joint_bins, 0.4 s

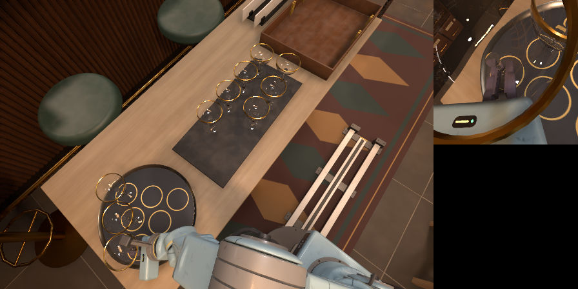R joints -20 40 5 121 144 46 -7, 574 288 57, 62 59 -52, 69 -73 0, 9. Torso joints 493. Base. Camera 393 73 731, 28 -25 -93, -76 -65 -5

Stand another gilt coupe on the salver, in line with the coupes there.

127 134 126 128 128 135 124 0 128 128 128 128
